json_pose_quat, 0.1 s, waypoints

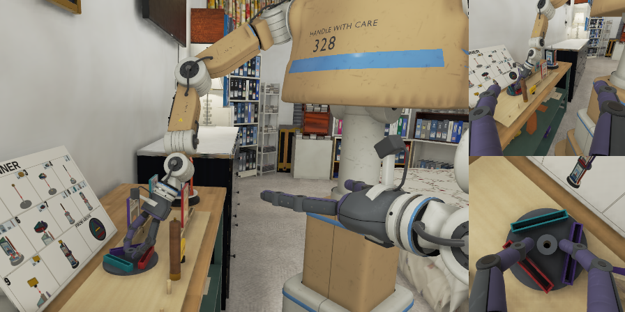R 467 -322 840, 58 0 -82, 0 -100 0, 34, tips 0 -26 146, 0 25 146. L 382 137 1091, -26 -96 -7, -97 26 1, 126, tips 0 75 146, 0 -74 147. Base. Camera 769 410 1223, -64 -75 -18, -76 64 3
{"right": {"position": [0.467, -0.322, 0.840], "rotation": [0.001, -0.953, 0.001, -0.302], "gripper": 0.034, "thumb": [0.000, -0.026, 0.146], "index": [0.000, 0.025, 0.146]}, "left": {"position": [0.382, 0.137, 1.091], "rotation": [0.545, 0.448, -0.578, 0.410], "gripper": 0.126, "thumb": [0.000, 0.075, 0.146], "index": [0.000, -0.074, 0.147]}, "base": [0.000, 0.000, 0.000]}

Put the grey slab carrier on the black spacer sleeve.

{"right": {"position": [0.467, -0.323, 0.839], "rotation": [-0.004, -0.954, 0.005, -0.298], "gripper": 0.024, "thumb": [0.000, -0.021, 0.146], "index": [0.000, 0.020, 0.147]}, "left": {"rotation": [0.544, 0.448, -0.578, 0.410]}, "base": [0.000, 0.000, -0.001]}
